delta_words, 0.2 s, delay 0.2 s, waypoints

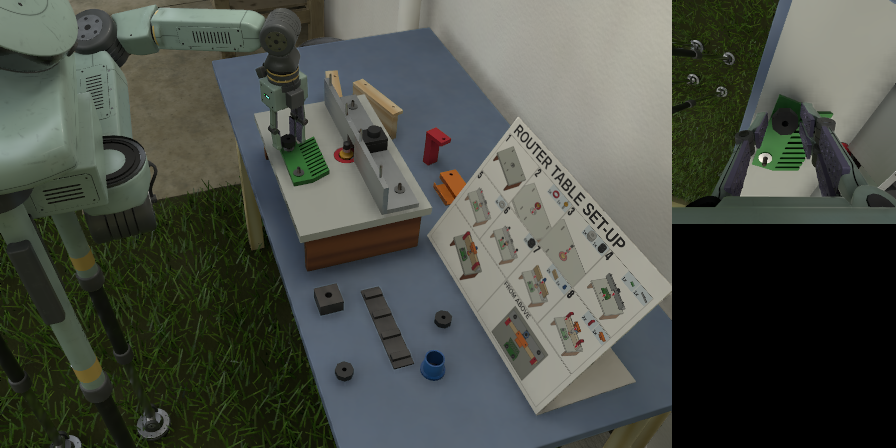R -101 860 1118, 0 100 1, 77 -1 63, 41. Base. Camera 1030, 0 71 70, 100 -1 0

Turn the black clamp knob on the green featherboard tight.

R right 0 tipaway 0 close 14 B501501500
